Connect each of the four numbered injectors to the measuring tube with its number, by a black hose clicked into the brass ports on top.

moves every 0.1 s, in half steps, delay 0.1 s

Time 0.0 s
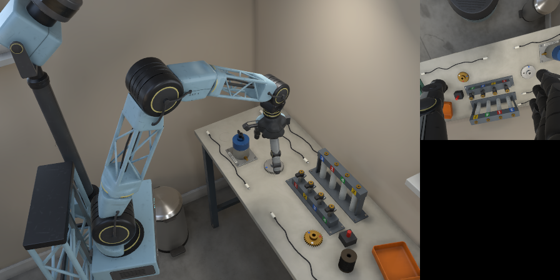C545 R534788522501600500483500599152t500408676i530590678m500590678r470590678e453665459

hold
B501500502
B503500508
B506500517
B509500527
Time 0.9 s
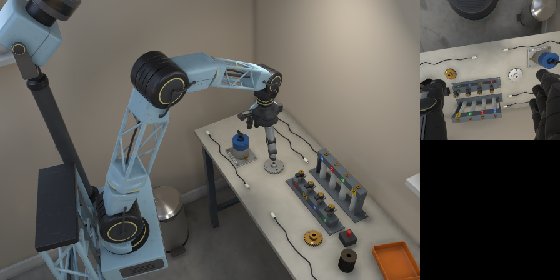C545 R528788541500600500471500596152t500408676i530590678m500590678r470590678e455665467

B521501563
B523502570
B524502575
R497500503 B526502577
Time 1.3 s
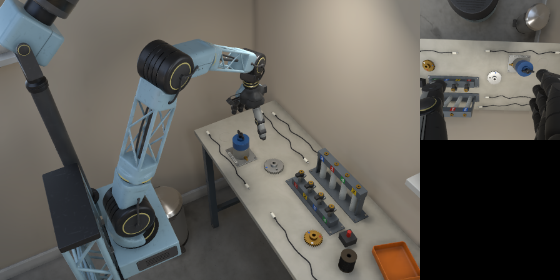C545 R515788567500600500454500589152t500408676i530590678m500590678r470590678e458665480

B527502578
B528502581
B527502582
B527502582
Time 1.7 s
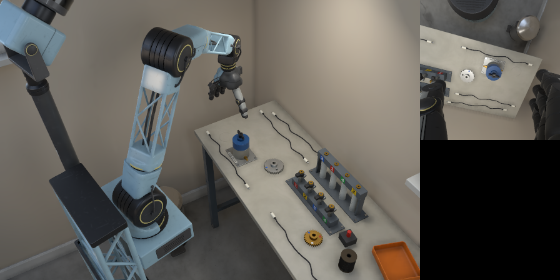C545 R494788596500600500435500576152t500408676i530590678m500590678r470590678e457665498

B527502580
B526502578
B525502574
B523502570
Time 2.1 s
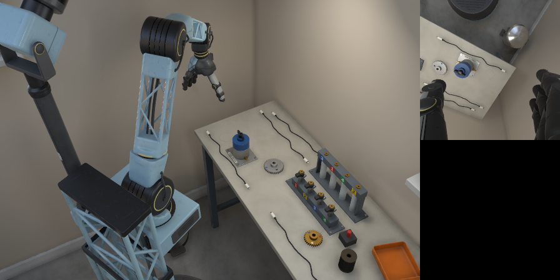C545 R467789619500600500420500559152t500408676i530590678m500590678r470590678e453665516

B521502564
R501500499 B519502558
B517501551
R503500500 B515501544
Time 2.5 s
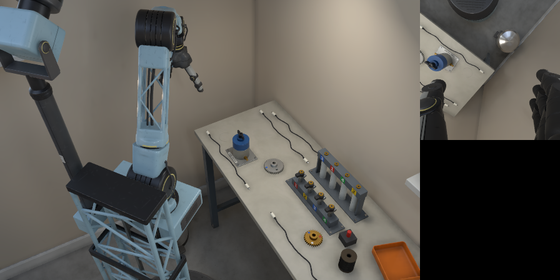C545 R441788632500600500410500544152t500408676i530590678m500590678r470590678e446665529

B512501536
B510501529
R501498499 B506501519
R503498497 B503501510
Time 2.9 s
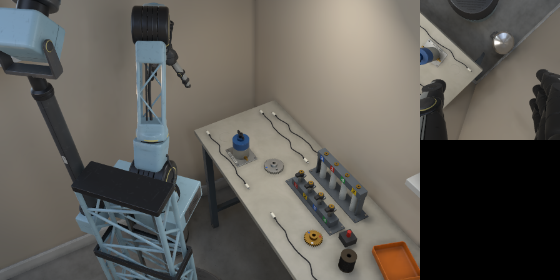C545 R427788638500600500406500535152t500408676i530590678m500590678r470590678e442665536

R504500498
hold
hold
hold
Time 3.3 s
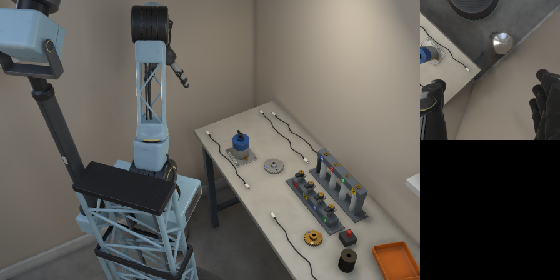C545 R427788638500600500406500534152t500408676i530590678m500590678r470590678e441665537

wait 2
Ri500501500r500501500
Ri500507497r500507497
Ri500517491r500517491
Ri500523487r500523487
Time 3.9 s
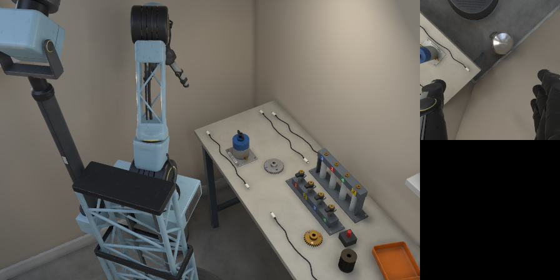C545 R426788638500600501406500534152t500408676i530594677m500590678r470594677e441665537

Ri500517490r500517490
Ri500516489r500516489
Ri500513490r500513490
hold
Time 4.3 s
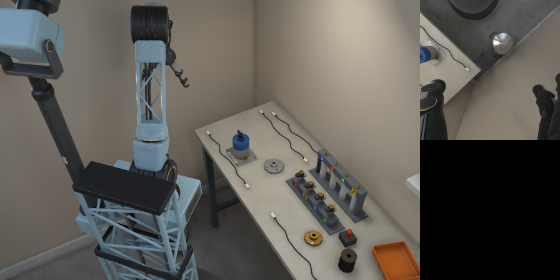C545 R426788638500600501406500534152t500407676i530618663m500590678r470618663e441665537

hold
R530508465484486496500t500502500m500498500
R559514432467470491500t500506500m500495500
R576518417459462488500t500508500m500492500
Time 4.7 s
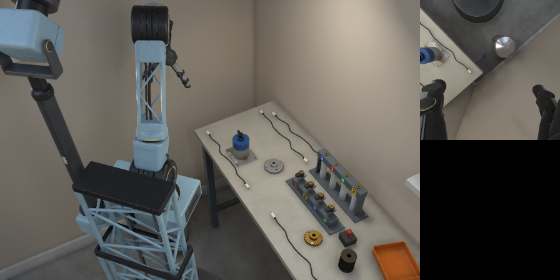C545 R430789634502600494404504528152t500409676i530624657m500589678r470624657e442665537

R573518420459462488500t500510500m500490500
R569518422457462490500t500510499m500490499
R569516422456462488500t500509499m500490499
R570518423456462488500t500507500m500490500
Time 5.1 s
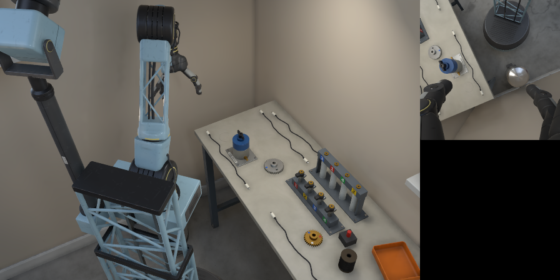C545 R445793617514594469401515498132t500421676i530625657m500576678r470625657e445667540

R567518423456462488500t500506500m500490500
R567518423456462488500t500506500m500489500
R569518422457462487500t500507500m500489500
R571518419457462487500t500508499m500489500
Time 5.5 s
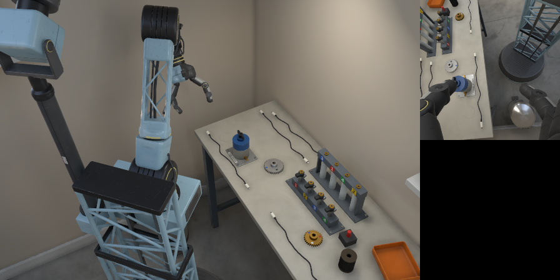C545 R459796601532580449407517467111t500428676i530625657m500563678r470625657e447670545

R571520416457462487500t500508499m500488500
R574520413457462487500t500508500m500488500
R577520413459462486500t500509500m500488495
R575520412460462487500t500509500m500489489
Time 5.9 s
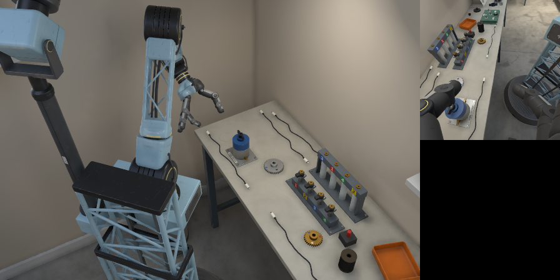C545 R475800584553560440421510440089t500437676i530625657m500549678r470625657e449672549

R570518417461464488500t500510500m500489485
R544512448474476492500t500509500m500490487
R516504480t500509498m500490493
R500500497499498499500t500510492m500490497
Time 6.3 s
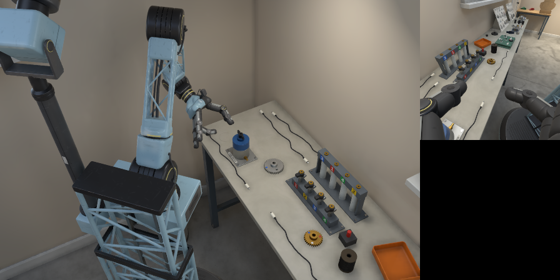C545 R487803570569543442435500424063t500447676i530625657m500534662r470625657e450674552

Rt500511487m500494499
Rt500511484m500495499
Rt500510489m500497500
Rt500509494
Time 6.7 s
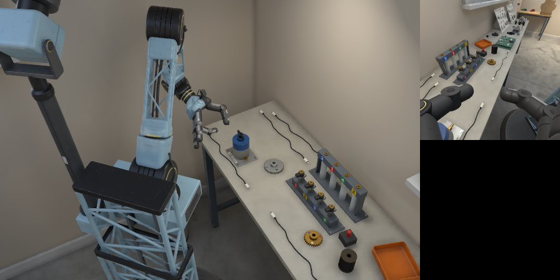C545 R487803570569543442435500424040t500462661i530625657m500526660r470625657e450674552

Rt500508498
Rt500506500
Rt500505501
R503500500t500499500i500499500m500496498r500499500
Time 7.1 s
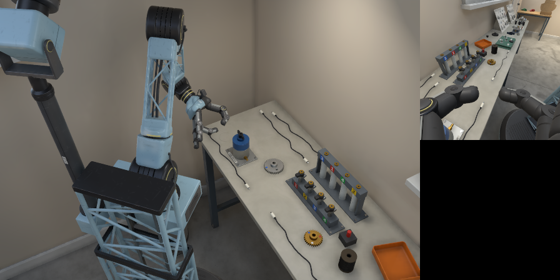C545 R487803570569543442435500424030t500471657i530625657m500524660r470625657e450674552

R526522484510502507500t500501500i500500499m500499500r500500499
R557552460525508518500t500501499i500500499m500497499r500500499
R580570441535516525500t500502501i500501499m500502501r500501499
R586572438538522527500t500502500
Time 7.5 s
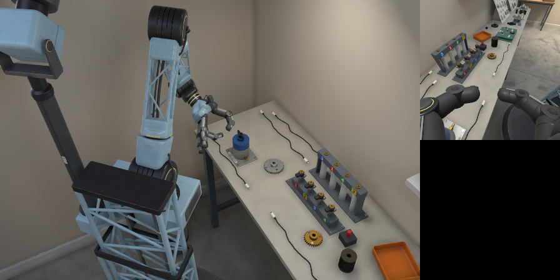C545 R494810565563553444432503426027t500472657i530624657m500522659r470624657e453673549

R582566443539526526500
R579558440539526523500t500501500
R576554434539526523500
R570552432536522520500
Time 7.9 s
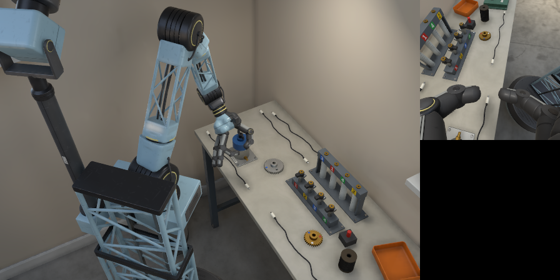C545 R510824553543576451419508442027t500473658i530624657m500524660r470624657e464669537

R566552433534520519500
R558550433532516519500
R553550435529512516500
R548548438527510515500
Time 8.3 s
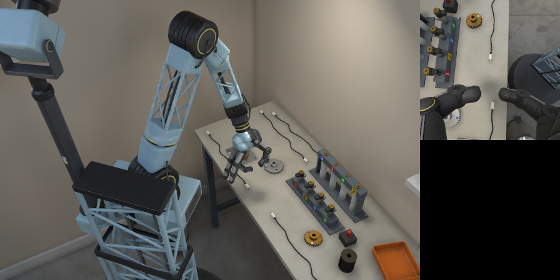C545 R523835539526590466411508455027t500473658i530624657m500524660r470624657e474668525

R539546444526506513500
R535542448523504514500
R531540452522502512500e553516459
R526536461517502511500e549516463
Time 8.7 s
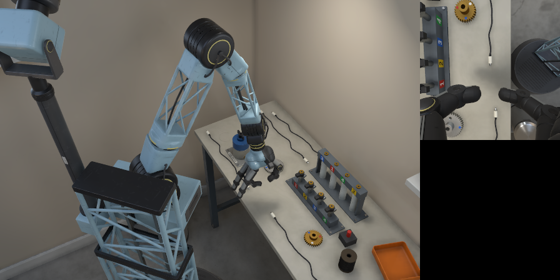C545 R531845528515597480408506461027t500473658i530624657m500524660r470624657e485670516

R520532470516500509500e546516461
R518528473514500508500
R518528473513498510500
R513528474513498510500
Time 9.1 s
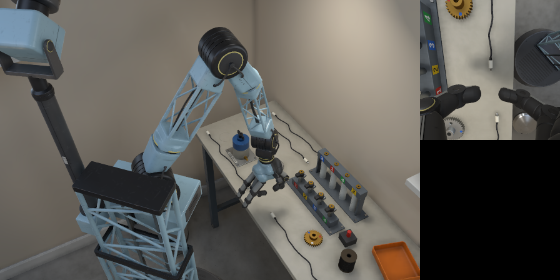C545 R536851522509599491408505462027t500473658i530624657m500524660r470624657e495674507

R509526479514498511500
R509526481514498511500
R509526484514496511500
R507528487514494511500
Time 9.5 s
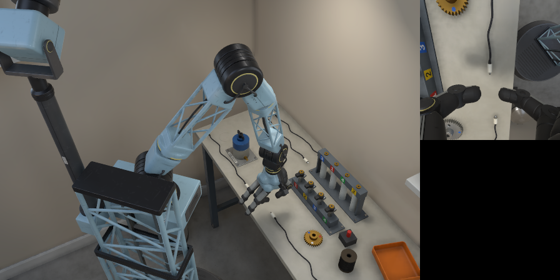C545 R538857518501600500408501460027t500473658i530624657m500524660r470624657e506679492

R504526487515494514500
R504532490513496512500
R504548496509498505500
R500554500e545544493
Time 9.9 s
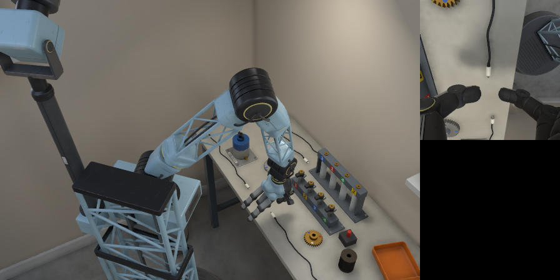C545 R539863515493599509410497457027t500473658i530624657m500524660r470624657e515687474

R499534504e527528501
R499510499e508510500
R499500499500500500500e500500503
hold
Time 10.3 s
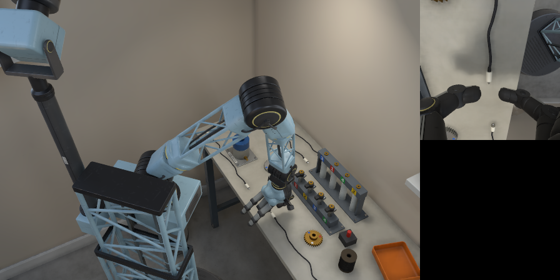C545 R539869516493599510410498457027t500473658i530624657m500524660r470624657e521693473

hold
R503528494e521524495
R504556490
R503564491501500501500
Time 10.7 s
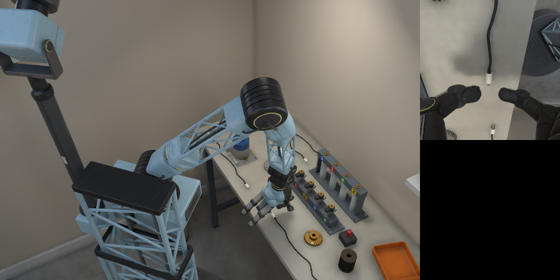C545 R539873515493599510410497457027t500473658i530624657m500524660r470624657e523694473

R503550497
R499536499
R499528499
R500516500
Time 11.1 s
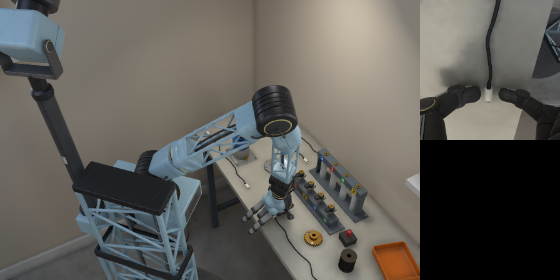C545 R539883514492599510410497456027t500473658i530624657m500524660r470624657e530703476

hold
R499506499
Rt500499502
Rt500500502m500499501
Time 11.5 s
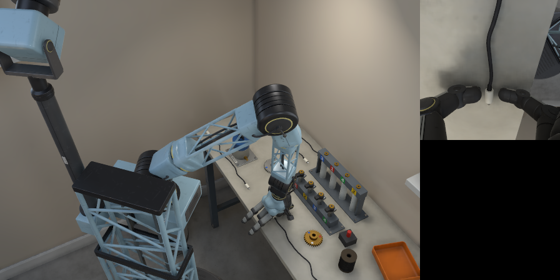C545 R539884514493599510410498456026t500474656i530624657m500524659r470624657e531704478

R500502500t500503502m500496501
R500500500t500504501
Rm500495501
Rt500503500m500495500
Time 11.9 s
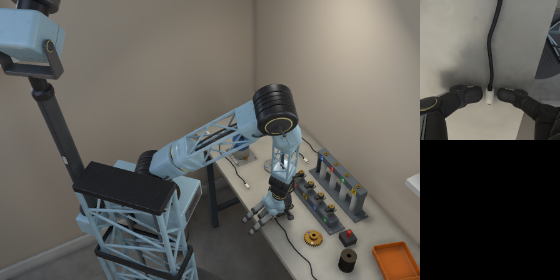C545 R540883514493599510410498457020t500477657i530624657m500520660r470624657e531704478

Rt500503501m500495500
Rm500495500
Rt500503500m500495500
Rt500503500m500495500
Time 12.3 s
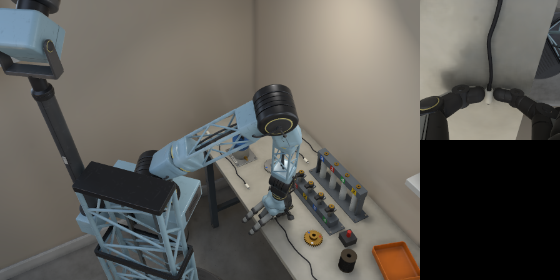C545 R540883514492599510410498457011t500480657i530624657m500515660r470624657e531704477

R497498500t500499500m500499499
R497492500t500505497i500498502m500490494r500498502
R497478500t500511493i500496504m500481487r500496504
R500462500t500516490i500493506m500476483r500493506
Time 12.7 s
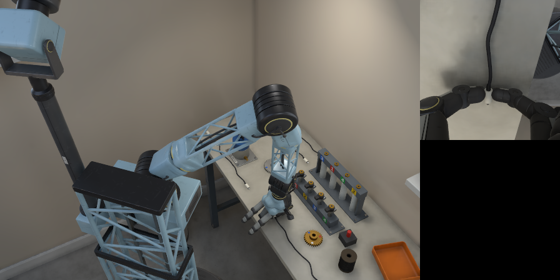C545 R539883515492599510410497457007t500481657i530623658m500512659r470623658e530703477

R501448499t500515491i500492506m500478485r500492506
R500446500t500516491i500492506m500477485r500492506
R500464500t500516492i500492506r500492506
R499486501i500492505m500476485r500492505
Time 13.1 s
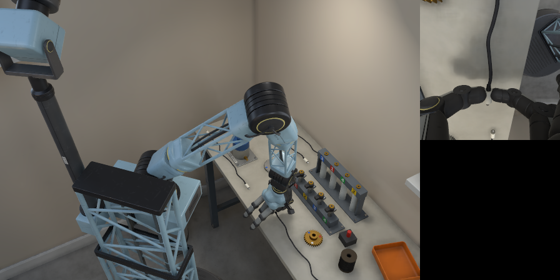C545 R539872514492599510410498457005t500482656i530615665m500511658r470615665e524697471

Ri500492505r500492505
Ri500492505r500492505
R500494500499502501500t500515491i500492505r500492505
R506458508492514506500i500492504r500492504
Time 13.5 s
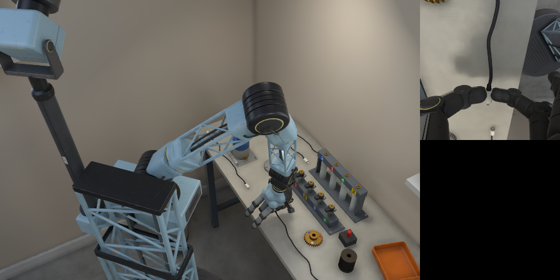C545 R539872514492599510410497457005t500483657i530605671m500511659r470605671e523696470

R513418518485528513500i500492504r500492504
R515394525478540518500
R518394528472546521500
R521398531468548522500
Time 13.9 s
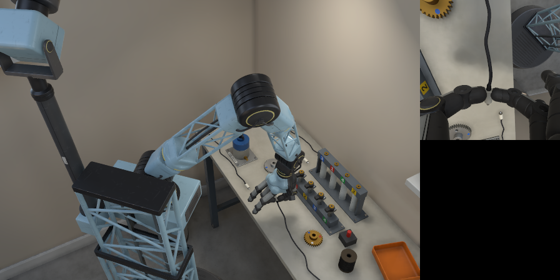C545 R541855518485599501404485478005t500483657i530596675m500511659r470596675e516689470

R521402531465550522500
R518406528464550521500
R519414526462548519500
R522420526462546519500
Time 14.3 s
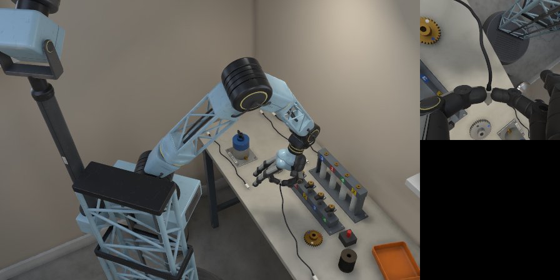C545 R545836523468594486406471517005t500483657i530596676m500511659r470596676e511683481

R525428523462546519500
R523436519464546518500
R522444518465544517500
R519456515469540515500
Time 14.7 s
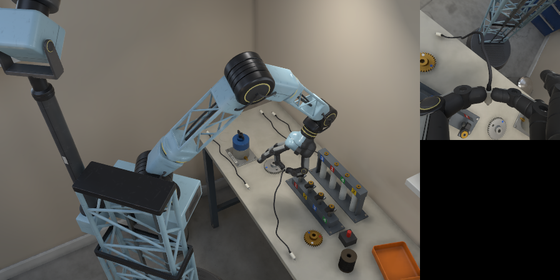C545 R549821527451584477421469553005t500483657i530596676m500511659r470596676e513685490

R517466514473534513500
R516474509478528512500
R514478505479526510500
R513480507480528509500
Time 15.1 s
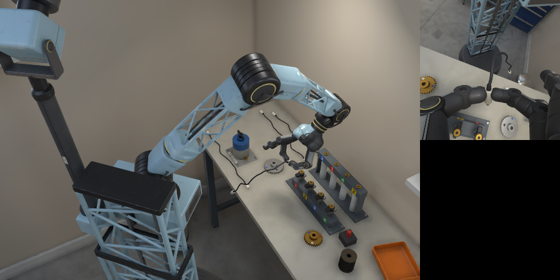C545 R552814530439576476439474575005t500483657i530596676m500511659r470596676e518689496

R516482507482530510500
R519482507481534512500
R520484505479538513500
R521486506481546515500
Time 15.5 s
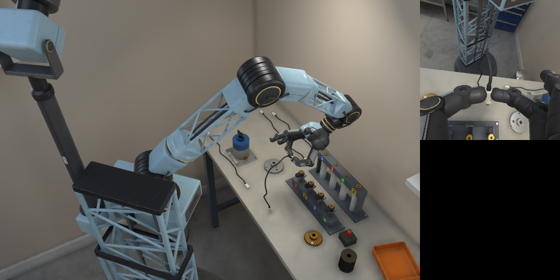C545 R555810531429568482460482590005t500483657i530596676m500511659r470596676e522694498

R524490506482552516500
R526496502484556517500
R527502498486558517500
R525508496492560517500
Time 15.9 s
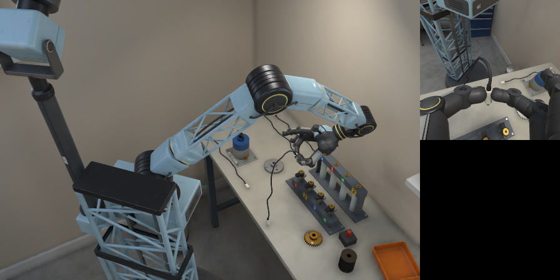C545 R560808532419558502497491600005t500483657i530596676m500511659r470596676e528700496

R524512495498560517500
R522518491502562516500
R521522490506562514500
R518526487509562514500
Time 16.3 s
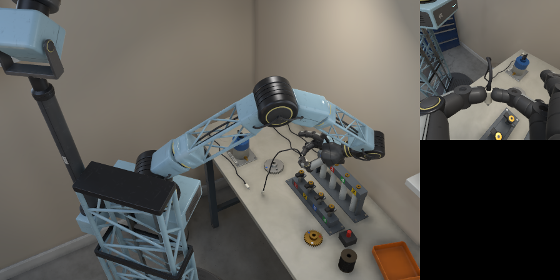C545 R565811532421549536539495592005t500483657i530596676m500511659r470596676e531704488

R519530485512560514500
R521534481515560514500
R519536480516560512500
R519536477517560511500
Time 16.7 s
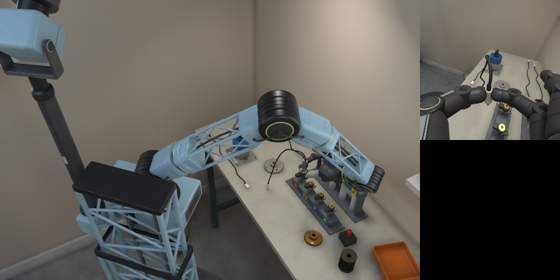C545 R570817530438537570573495568005t500483657i530596676m500511659r470596676e533707474

R521538475519560509500
R523542472517562508500
R526544470516562509500
R529542467514562508500
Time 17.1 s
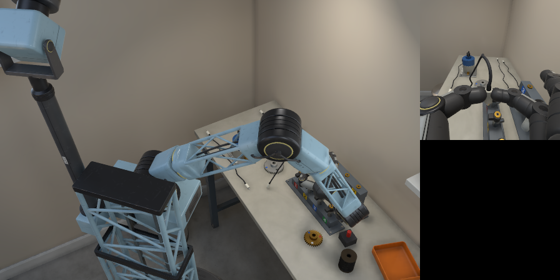C545 R575824525471523593595495531005t500483657i530596676m500511659r470596676e532711459

R533544465514562505500
R539544462510562504500
R541542462509562503500
R547538462504562501500
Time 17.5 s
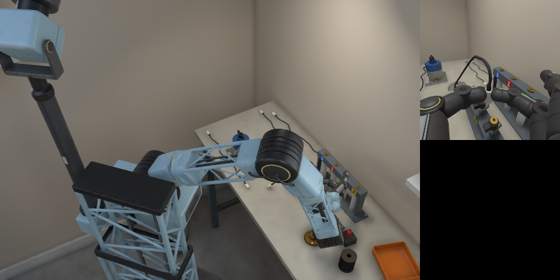C545 R584833518512514598599499488005t500483657i530596676m500511659r470596676e531716444

R549538463503558500500
R544546468500542500500
R536552476497524500500
R522534488497510500500
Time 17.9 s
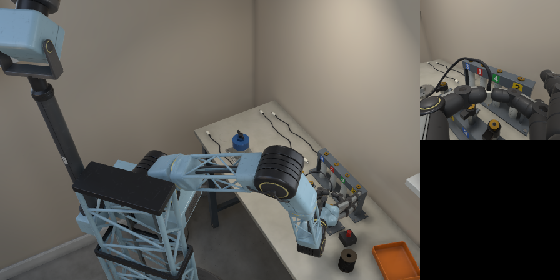C545 R595841511544512589590500456005t500483657i530596676m500511659r470596676e530722435

R508512497
hold
hold
hold
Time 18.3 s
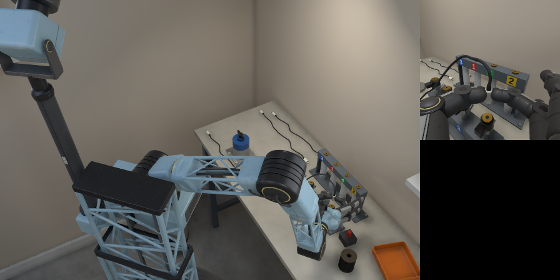C545 R597844509546512588589500453005t500483657i530596676m500511659r470596676e532726434

hold
hold
hold
R497516497503500500500
